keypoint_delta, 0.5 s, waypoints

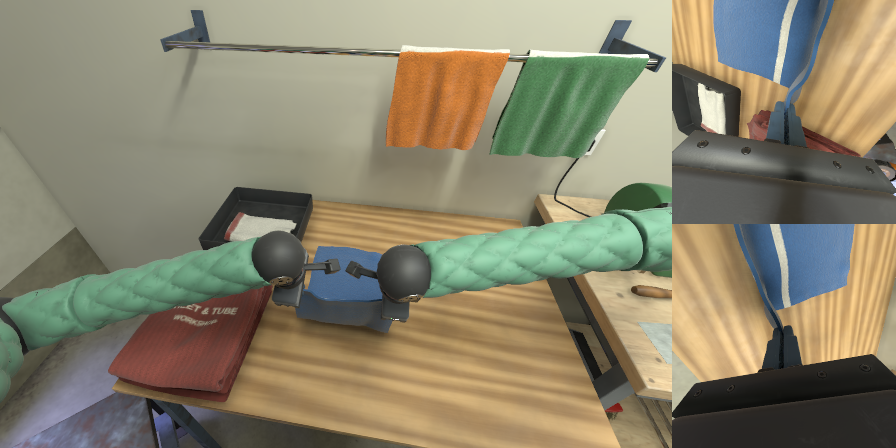R 119 572 394, 5 92 39, 14 -39 91, 2. L -83 571 424, 6 92 38, -13 38 -91, 3. Base. Head 0 41. Camera 1532, 0 66 75, 100 0 0

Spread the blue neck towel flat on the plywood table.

R489571438503497508501499500 L490571438501497508499499500 B500500500 E501500
